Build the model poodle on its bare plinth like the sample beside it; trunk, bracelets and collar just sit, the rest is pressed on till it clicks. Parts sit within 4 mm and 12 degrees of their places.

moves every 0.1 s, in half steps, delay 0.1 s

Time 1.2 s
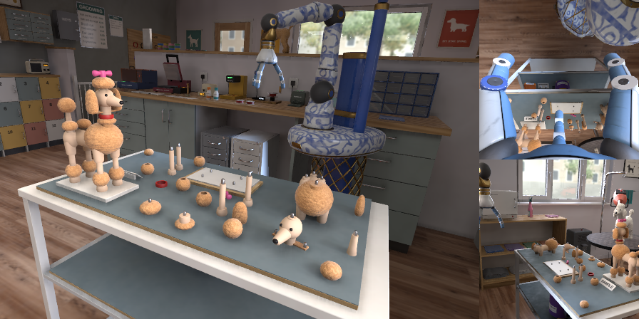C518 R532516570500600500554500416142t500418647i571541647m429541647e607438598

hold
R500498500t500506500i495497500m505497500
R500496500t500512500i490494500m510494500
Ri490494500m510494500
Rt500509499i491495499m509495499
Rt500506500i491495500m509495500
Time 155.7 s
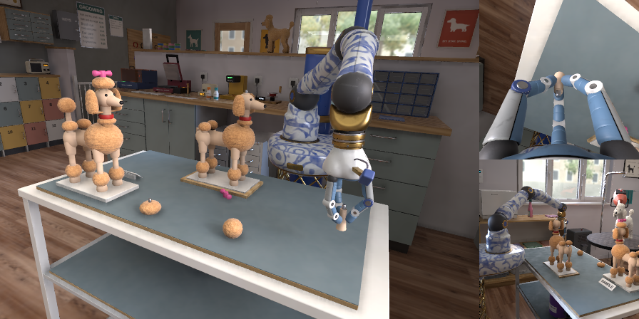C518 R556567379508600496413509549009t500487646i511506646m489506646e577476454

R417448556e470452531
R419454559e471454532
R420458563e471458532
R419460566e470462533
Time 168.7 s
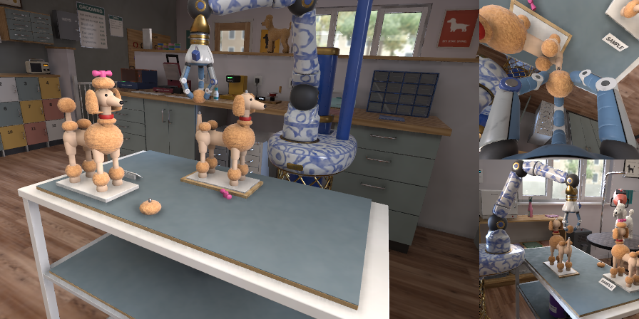C518 R471523478500600500413500549039t500474646i523514646m475514647e549444497

R500530497
R500524497
R500524500
R498524501
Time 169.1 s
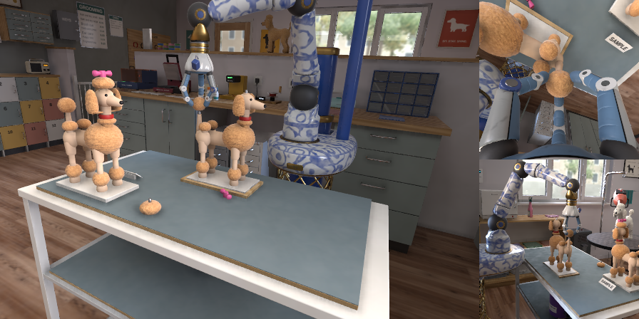C518 R471529478500600501413499549039t500474646i523514646m475514647e548445495

R500516500
Ri493495497m510495496
Rt500508497i492495497m511495496
Rt500509497i491494497m512494496
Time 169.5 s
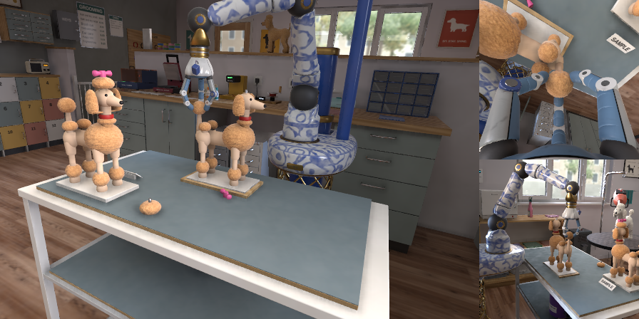C518 R471531478500600501413499549039t500473646i524513646m475514646e548446494

R498502501t500511496i488493495m514493494
R500506500t500513495i485492494m516491493
R500512500m517491493
hold
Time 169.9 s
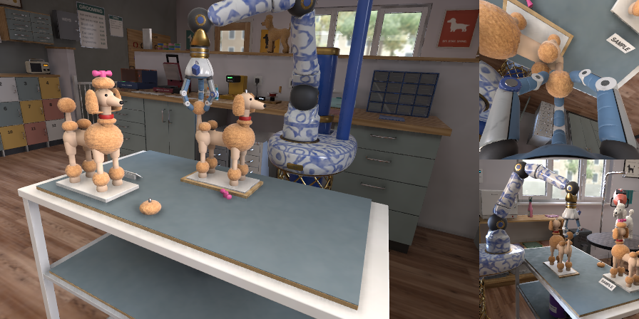C518 R471531478500600501413499549038t500474646i524513646m476514646e548446494

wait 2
R499504498t500506498i492495497m508495497
R499500498t500499500i499500500m501500500
Ri501500500m499500500
R500500500t500499500i502501500m499501500
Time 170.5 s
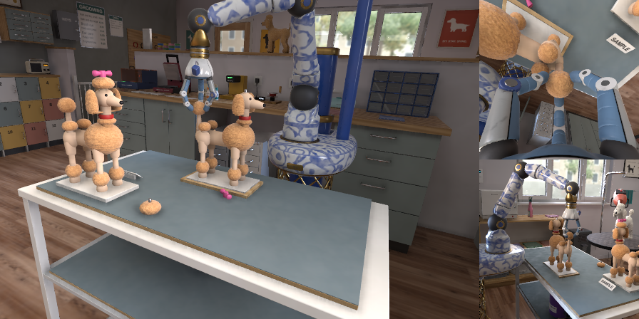C518 R471531478500600501413499549040t500473646i524513646m475514646e548446494

Rt500499500i502501500m499501500
Rt500498500i502502500m498502500
Rt500493500i505503500m495503500
Rt500492500
Rt500495500i504503500
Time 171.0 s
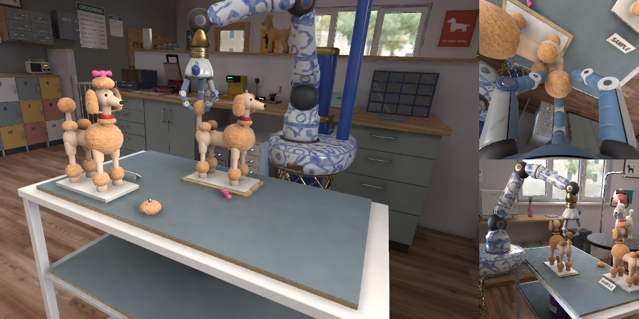C518 R471531478500600501413499549049t500467646i528516646m471517646e547446494

R500496500
R500480500
R500460500500496500500t500497500i503502500m497502500
R498452497500486500500t500495500i505503500m495503500
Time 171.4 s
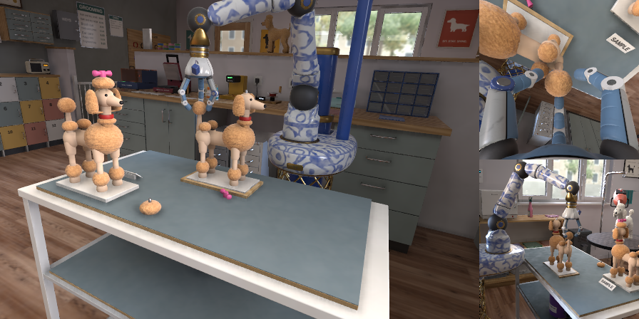C518 R471528478500600501413499549056t500464646i531518646m469518646e548445495

R495456489497474500500t500495500
R491472477497466500500
R489488466500462500500
R488500462500462500500
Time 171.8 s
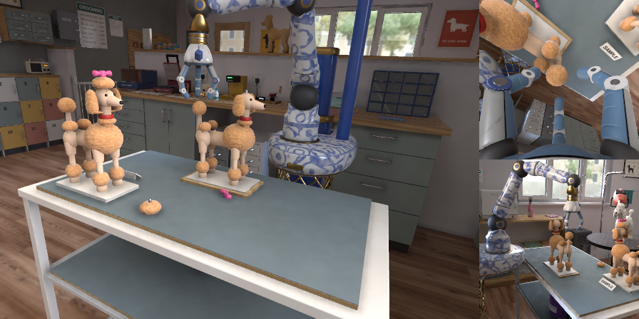C518 R470521475500600500405500530066t500459646i535520646m465521646e547445495

R488508462498462501500
R488512465498462501500
R488514465498462501500
R488516465498462501500
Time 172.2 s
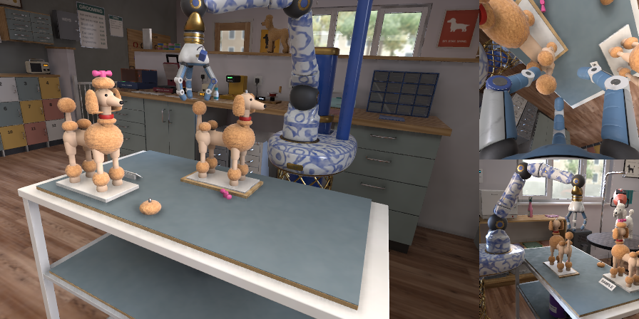C518 R467522467500600500400500503066t500459646i536521646m464521646e543448492

R488516465498462501500
R487518468498464501500
R486518466498462501500
R487518468498462501500
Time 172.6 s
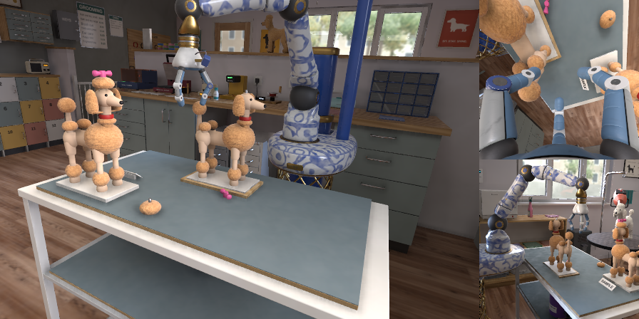C518 R464526459499600499403499475066t500459646i536521646m464521646e539451488

R489520466498462501500
R490522468497462502500
R490520468497462502500
R490520468498462501500
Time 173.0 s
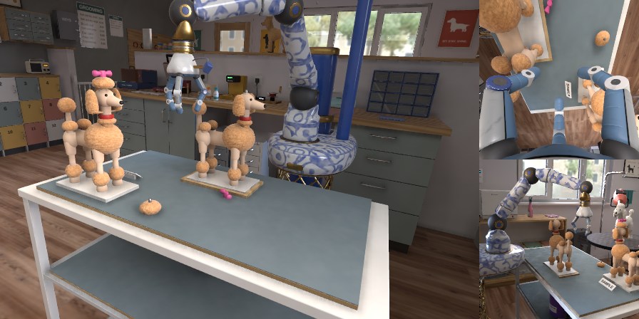C518 R462531452499600497414498449066t500459646i536521646m464521646e536454486

R487522468498464501500
R488524469500464503500
R489522471498462504500e487518482
R490522468497462502500e486518483
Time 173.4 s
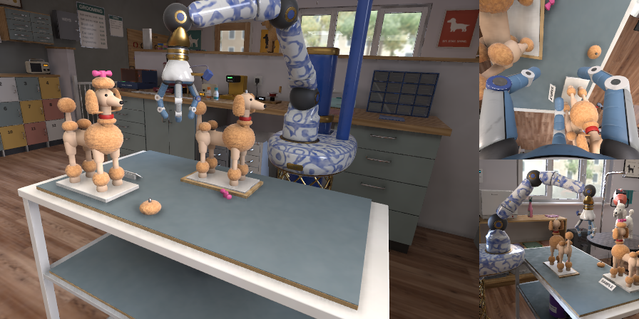C518 R460536446499600497431497427066t500459646i536521646m464521646e532458482

R490524468498462501500
R489524471500462503500
R489524471500462503500
R489524471498462504500
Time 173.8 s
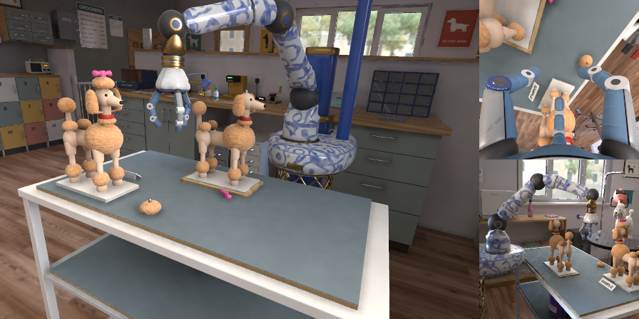C518 R457541439499600496454496411066t500459646i536521646m464521646e528462479

R489526471498462504500
R491526472500464503500
R491526472500464503500
R491526472500462503500
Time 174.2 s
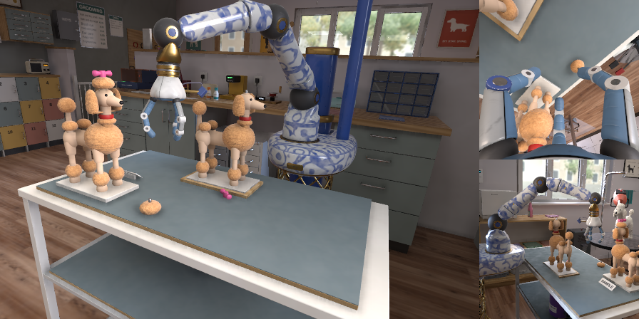C518 R455546433499600495480495402066t500459646i536521646m464521646e524467477

R491524472498462504500
R489526474498462504500
R491528472498462501500
R491528472500464503500
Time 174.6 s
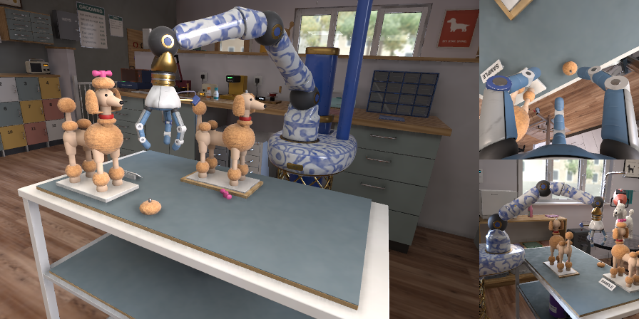C518 R453552427498600494509494401066t500459646i536521646m464521646e520472475

R489530474498464504500
R490530475498462504500
R490530475498462504500
R493530476498462504500
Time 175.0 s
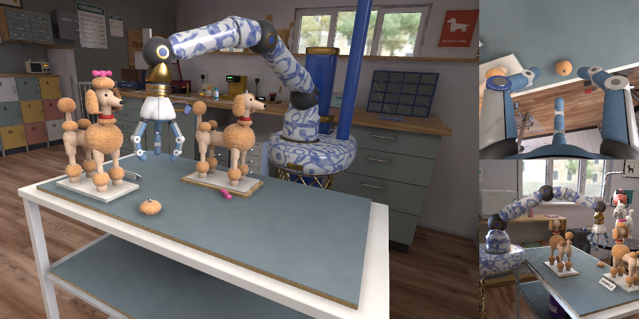C518 R451558421499600492536494407066t500459646i536521646m464521646e516478473

R491530477499462506500
R492532479501462504500
R492534479500464503500
R493534480498464504500
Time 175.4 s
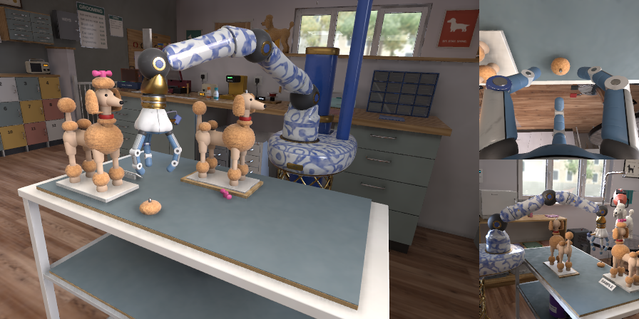C518 R450565416498600492560495421066t500459646i536521646m464521646e512486471

R493534483498462504500
R494536485499462506500
R495538489501464504500
R497530492500470503500
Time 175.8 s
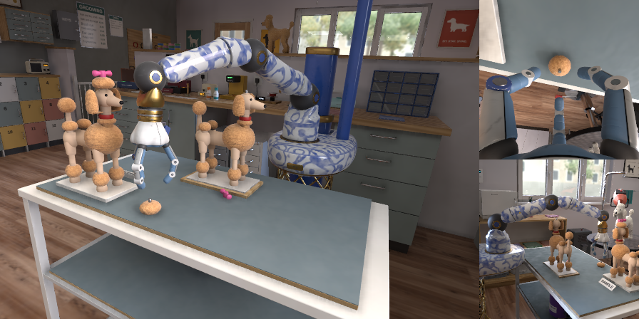C518 R448573413498600490580496440066t500459646i536521646m464521646e510492470

R499522496500478503500
R500512497500488503500
hold
R500500500
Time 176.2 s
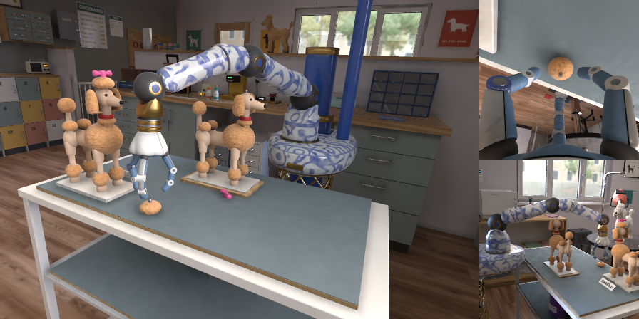C518 R448577412498599490588497452066t500459646i536521646m464521646e509494470

hold
hold
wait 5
R503516500
R504532499
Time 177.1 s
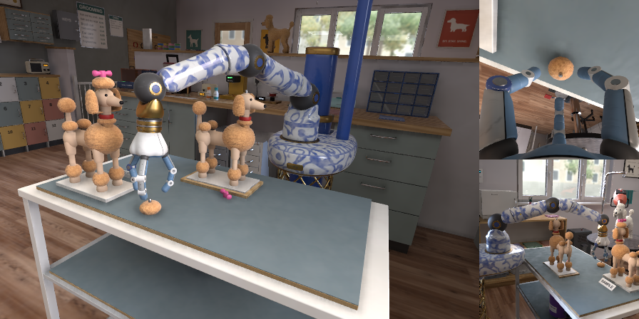C518 R448578412497599490587497452066t500459646i536521646m464521646e509494470

R502542499
R500544500t500502500i498499500m502499500
R500536500t500505500i496498500m504497500
R500522500
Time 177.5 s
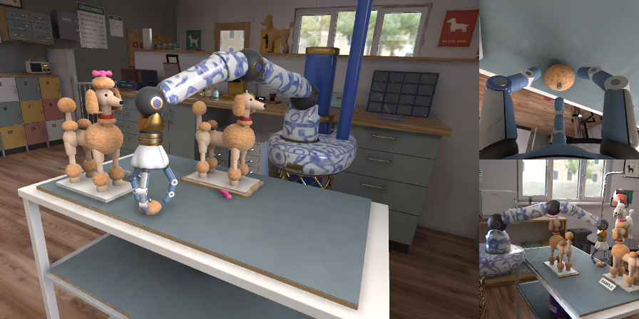C518 R448587412498599490587497452063t500460646i534520646m466520646e508498469

R500510500t500505500i496498500m504498500
Rt500505500i496498500m504498500
Rt500505500i497498500m504498500
Rt500504500i497498500m504498500
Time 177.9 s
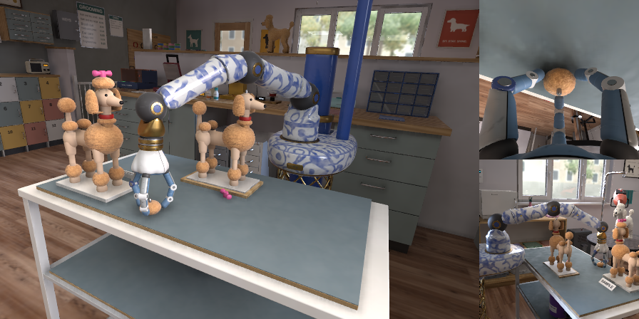C518 R448588412497599490587497452052t500467646i530518646m470517646e508498469

Rt500505500i497498500m504498500
Rt500499500i501500500m504498500
R500496500t500502499i498498499m503498499
R500480500t500505498i493496498m506496498
R501458502t500510497i488494496m510494496
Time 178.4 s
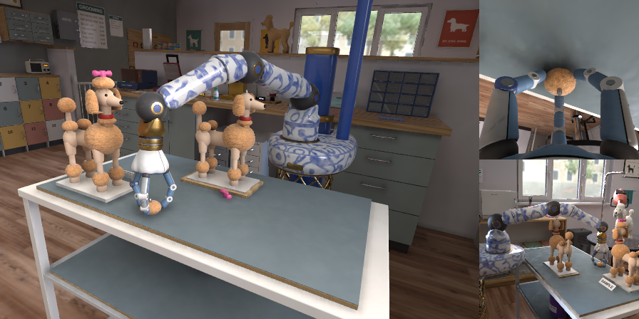C518 R448588412497599490587497452049t500468646i530517646m473516647e508497469

R505428504e515458504
R510406508i489494497e521442510
R518396515e526430516
R525398522e530424523
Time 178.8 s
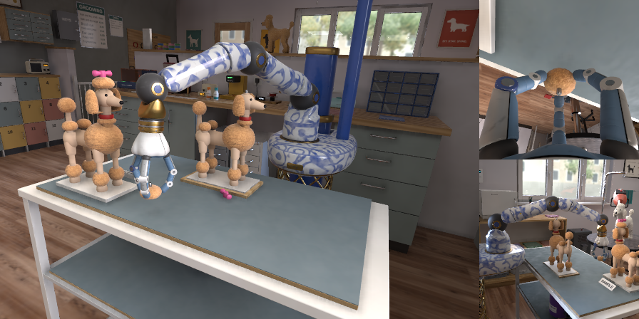C518 R450572413497599490587498452047t500470646i528517646m473515646e512486471

R533402526e536422526
R539406531e541422530
R542410536
R547412540
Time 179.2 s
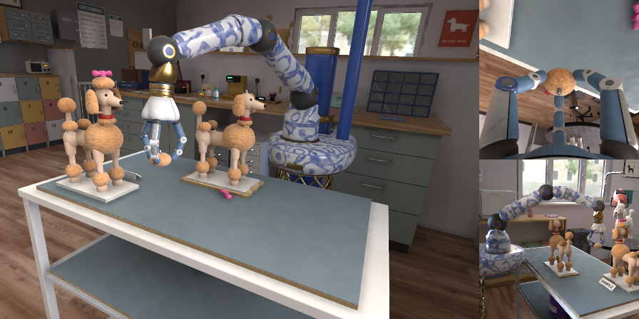C518 R457551419497599489587498451047t500470646i528517646m473515646e521469478

R553416544
R556420546
R559426546
R560428548
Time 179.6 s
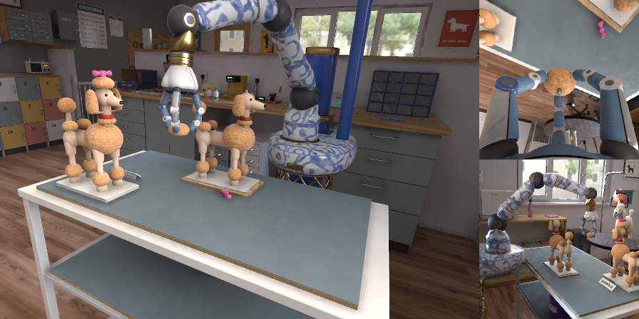C518 R468534428497599489587498451047t500470646i528517646m473515646e532454488

R563430551
R564434553
R567436554
R569440554
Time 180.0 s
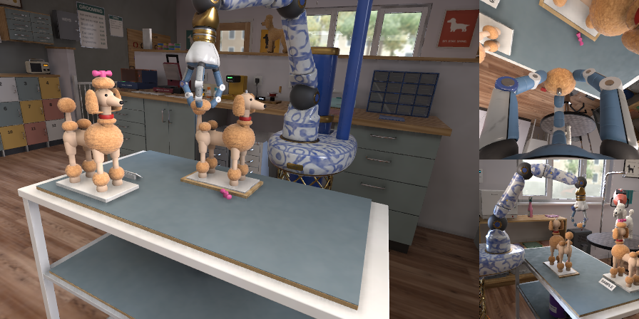C518 R481519438497599489587498451047t500470646i528517646m473515646e545444501

R572444557
R573446559
R573450559503500500500
R572458557t500507498i490493497m510496497
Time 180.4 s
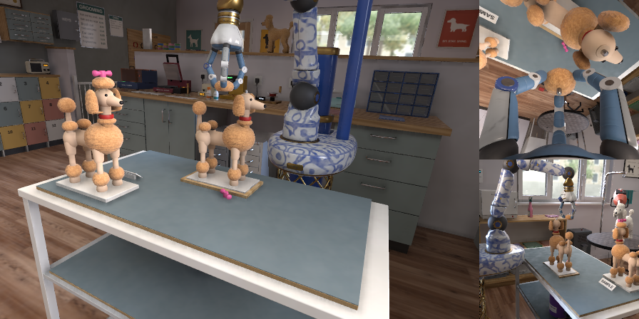C518 R496507450497599489587498451047t500470646i528517646m473515646e559438516

R562474550
R546488538
R524496520
hold
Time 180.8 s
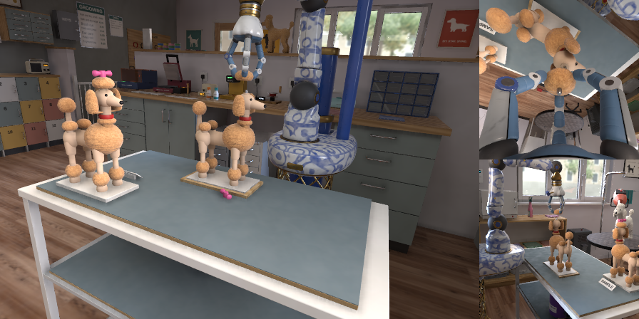C518 R507503460496599490587499451047t500470646i529516646m474516646e567437526

R500500500
hold
hold
R502516496503498498500
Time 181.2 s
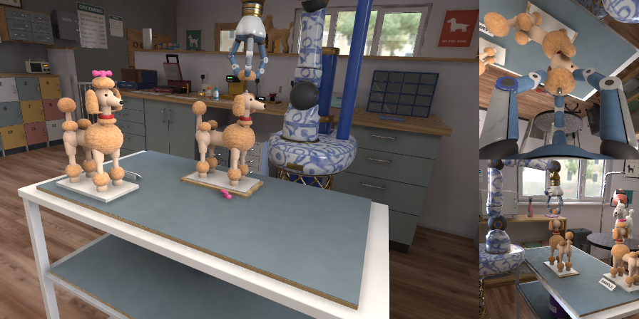C518 R508503460496599490587498451047t500470646i529516646m474516646e566437526

R503530493506498498500
R501530494
R500524497502500499500
R500524500
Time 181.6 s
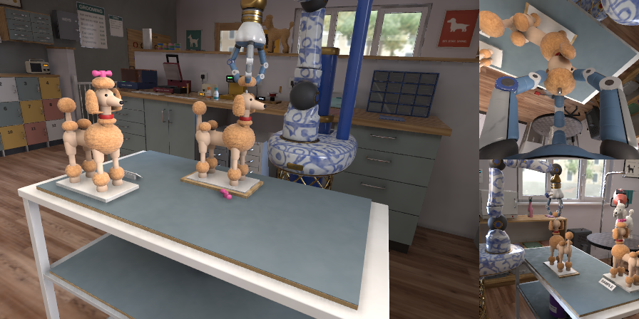C518 R508508459497600493588499452047t500470646i529516646m474516646e565437524

R500526500
R501516502
hold
hold
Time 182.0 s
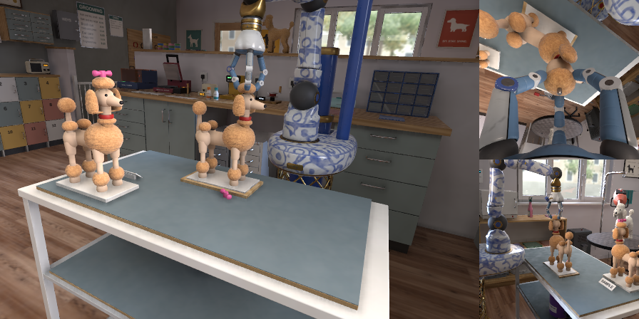C518 R508512459498600493588499452047t500470646i529516646m474516646e565437523

R500502500
R500500500
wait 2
Ri489494496m509494497
R500500500
hold
